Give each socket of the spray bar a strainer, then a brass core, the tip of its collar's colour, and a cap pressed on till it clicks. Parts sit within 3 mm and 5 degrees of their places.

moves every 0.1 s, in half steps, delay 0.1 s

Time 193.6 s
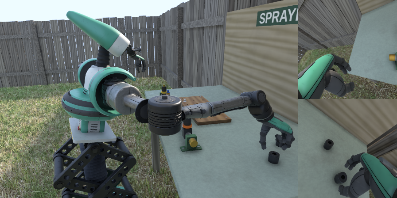C517 R609603417500600500600500498052t515513624i523580625m506580625r490540566l479539560e507551382 L481564640500600500431500427030t515476624i524431626m506431626r490460566l478461560e387550608

hold
R502502499t500503500i500497500m500497500
R505520497t500505500i500495500m500495500
R507538493497500499500t500505500m500495500
R505542494t500504500i500495500m500495500
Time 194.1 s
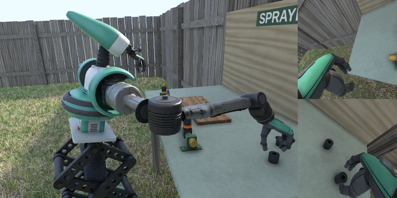C517 R609605417500600500600500498045t515516624i523576625m506577625r490540566l479539560e507551382 L481564640500600500431500427030t515476624i524431626m506431626r490460566l478461560e387550608

R502532496t500504500i500495500m500495500
R500516500i500495500m500495500
Rt500503500i500495500m500495500
R498500501t500504500i500495500m500495500
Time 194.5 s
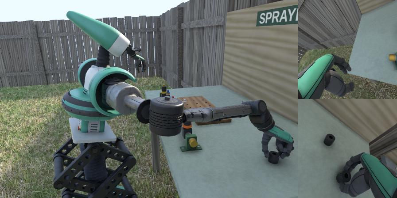C517 R610611416500600499600500498035t515521624i523570625m506570625r490540566l479539560e507553383 L481564640500600500431500427030t515476624i524431626m506431626r490460566l478461560e387550608

Ri500495500m500495500
Rt500504500i500495500m500495500
Rt500502500i500499500m500499500l500500499
Rt501507499i500498499m500498499r500501499l500501498
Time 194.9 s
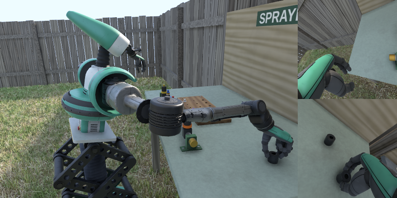C517 R610611416500600499600500498029t515522625i524566626m506566626r490540566l479539560e507553383 L481564640500600500431500427030t515476624i524431626m506431626r490460566l478461560e387550608

Rt501511498i499497499m500497498r500500497l501500497
R500498500m500496498l501501497
R500492500t501511498i499494499m500494498r500500497
R500482500r500500497l501500498
R496466505500498500500l500500498
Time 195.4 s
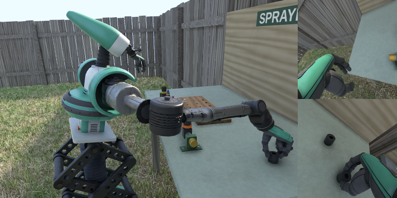C517 R610611416500600499600500498028t515524624i523567626m506567625r491540563l479540556e507552383 L481564640500600500431500427030t515476624i524431626m506431626r490460566l478461560e387550608

R489452515500496500500r500500497l500500498
R472438534500494500500
R459430553500492500500r499501497l500501498
R447430568500492500500
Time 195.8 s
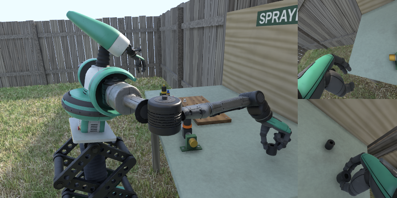C517 R607602419500600499600500501028t515523624i523566626m506566625r491540559l479540554e506551382 L481564640500600500431500427030t515476624i524431626m506431626r490460566l478461560e387550608

R443436576501492502500
R439444581501494502500r500501498l500501498
R437450585501492502500
R435456586501492502500
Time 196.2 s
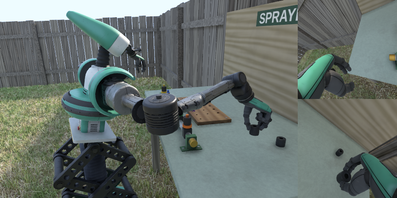C517 R596588434501600499600499506028t515523624i523566626m506566625r490541557l478541552e504550380 L481564640500600500431500427030t515476624i524431626m506431626r490460566l478461560e387550608

R435458586501492502500t500511498r500502499
R435462589501492502500
R433464590500492500500
R433466590500492500500e531484524
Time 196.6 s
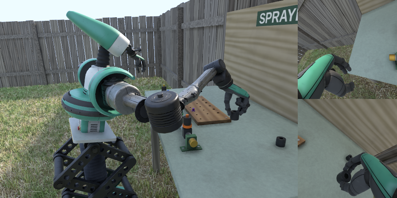C517 R583580452501600500599499512028t515523624i523566626m506566625r490543556l478542551e507549382 L481564640500600500431500427030t515476624i524431626m506431626r490460566l478461560e387550608

R433468590501492502500
R433470590501492502500
R433474590501492502500
R433476590501492502500
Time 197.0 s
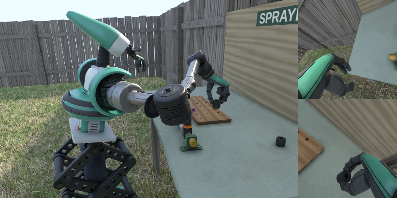C517 R569573470501600500599499517028t515523624i523566626m506566625r490543555l478542551e514546388 L481564640500600500431500427030t515476624i524431626m506431626r490460566l478461560e387550608

R432478591501494502500
R432482591498494501500
R432484591500492500500
R430488592500492500500
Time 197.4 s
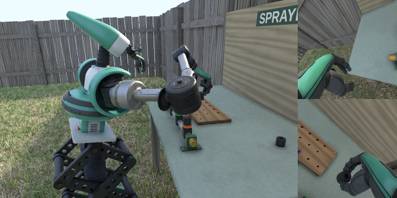C517 R555569489500600500598500521028t515523624i523566626m506566625r490543555l478542551e524542401 L481564640500600500431500427030t515476624i524431626m506431626r490460566l478461560e387550608

R430494592501492502500e536476587
R430498592501492502500e529472592
R432504591501492502500
R434514587500492500500
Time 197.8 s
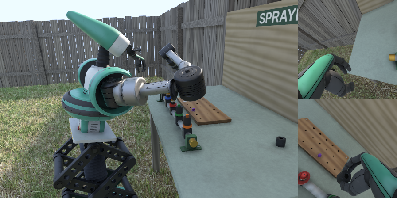C517 R541567508500600500596500527028t515523624i523566626m506566625r490543555l478542551e532538419 L481564640500600500431500427030t515476624i524431626m506431626r490460566l478461560e387550608

R441522580500492500500
R453526562
R468526542501496502500
R483516521
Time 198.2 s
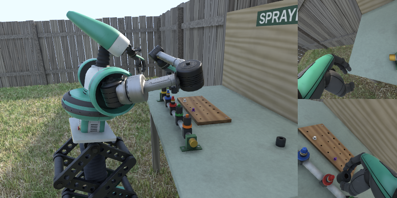C517 R529571524500600500595500531028t515523624i523566626m506566625r490543555l478542551e535536437 L481564640500600500431500427030t515476624i524431626m506431626r490460566l478461560e387550608

R495506506502498499500
R500500500
Rt502511498m500495499
hold
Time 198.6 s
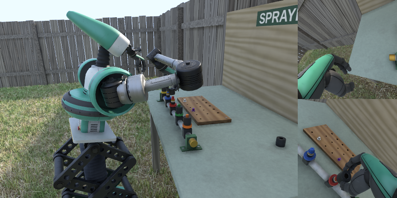C517 R527573527501600500594499533028t515523624i523566626m506566625r490543555l478542551e535536440 L481564640500600500431500427030t515476624i524431626m506431626r490460566l478461560e387550608

hold
hold
R501498497
hold
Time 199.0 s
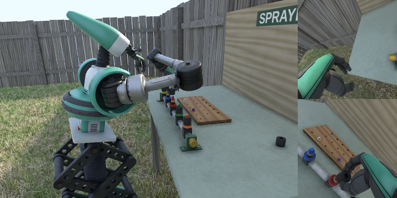C517 R527573527500600500594499533028t516523624i524566626m506566626r490543555l478542551e535536440 L481564640500600500431500427030t515476624i524431626m506431626r490460566l478461560e387550608

hold
hold
R502504503499500498500
R505510504498500497500
R504522502
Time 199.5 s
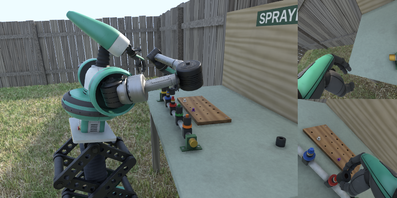C517 R527574527501600500594499533028t516523624i524566626m506566626r490543555l478542551e535536440 L481564640500600500431500427030t515476624i524431626m506431626r490460566l478461560e387550608

R503532501
R502542499
R500546500
R500542500
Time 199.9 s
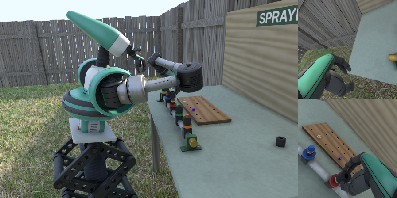C517 R528580527502600499594498533028t516523624i524566626m506566626r490543555l478542551e535539440 L481564640500600500431500427030t515476624i524431626m506431626r490460566l478461560e387550608

R500530500
R500520500
R500512500
hold
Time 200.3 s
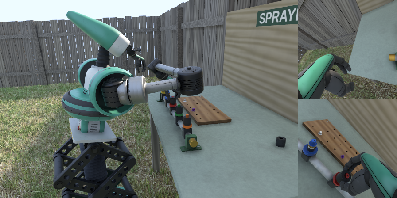C517 R528587528502600499594499533028t516523624i524566626m506566626r490543555l478542551e536542440 L481564640500600500431500427030t515476624i524431626m506431626r490460566l478461560e387550608

hold
hold
Rt500506499i500497499m500497499
Rt500499500i500499500m500499500
Ri500501500m500501500
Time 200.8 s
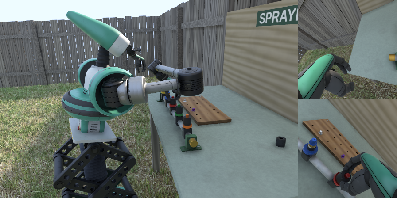C517 R528587528502600499594499533028t515523625i524566626m506566626r490543555l478542551e536542440 L481564640500600500431500427030t515476624i524431626m506431626r490460566l478461560e387550608

Rt500499500i500502500m500502500
Rt500499500i500503500m500503500
Rt500497500i500503500m500503500
Rt500496500i500506500m500507500r500498504l500499503
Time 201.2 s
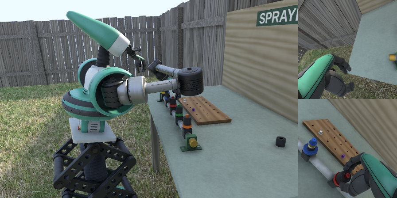C517 R528587528502600499594499533033t515521625i524569626m506569626r490543555l478542551e536542440 L481564640500600500431500427030t515476624i524431626m506431626r490460566l478461560e387550608

Rt500498500m500505500r500499503
Rt500501500r500498507l501498506
Rt500501500r500499504
R497494499l500500503
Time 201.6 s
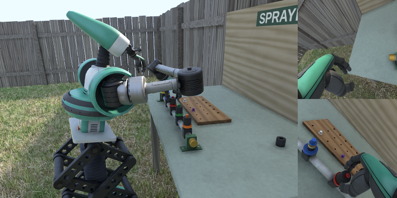C517 R528587528502600499594499533040t515519625i524574626m507574626r490541561l479540556e536542440 L481564640500600500431500427030t515476624i524431626m506431626r490460566l478461560e387550608

R493484497501500502500r500500502l500500502
R493478497l500500502
R496478498499500503500r500500502
R499486498r500500502
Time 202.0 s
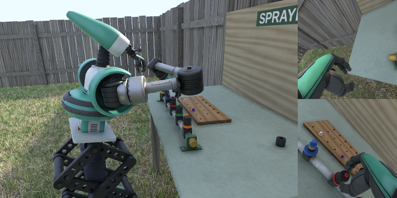C517 R527584527501600500594499533040t515519625i524574626m507574626r490541564l478539559e536541440 L481564640500600500431500427030t515476624i524431626m506431626r490460566l478461560e387550608

hold
R502498499
Rr500500501
hold
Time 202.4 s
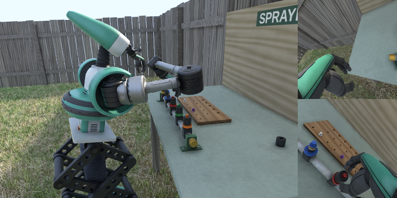C517 R527583527500600499594500533040t515519625i524574626m507574626r490541565l478539559e536541440 L481564640500600500431500427030t515476624i524431626m506431626r490460566l478461560e387550608

Rt500506500i500493500m500493500
Rt500512500i500487500m500487500
Rt500512500
Rt500509498i499495499m500495498r500500499
Rt500501499i500497499m500498499r499500500
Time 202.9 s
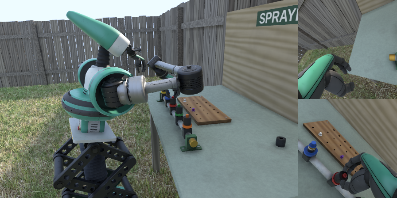C517 R527583527500600499594500533019t515529625i524563626m507563626r490541566l478539559e536541440 L481564640500600500431500427030t515476624i524431626m506431626r490460566l478461560e387550608

Rt500502499i500497499m500497499
Rt501512497i499492498m499492498r500500498l501500499
Rt502522492i498488496m499488495r500500497l501500497
Rt499498501i500502501m500502501r500500501l500500501
